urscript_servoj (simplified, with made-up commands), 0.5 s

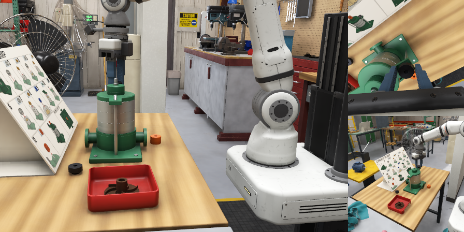R joints 9 9 103 0 67 18, 533 -72 175, 1 0 -100, -46 -89 0, 38. Torso joints 370. Camera 516 869 319, -16 -96 -25, -99 15 3
servoj([0.1583, 0.1503, 1.8036, 0.0032, 1.1636, 0.3161])
rq_move(167)
set_torso([0.370])

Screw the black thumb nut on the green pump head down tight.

servoj([0.1560, 0.1534, 1.8001, 0.0002, 1.1683, -0.8171])
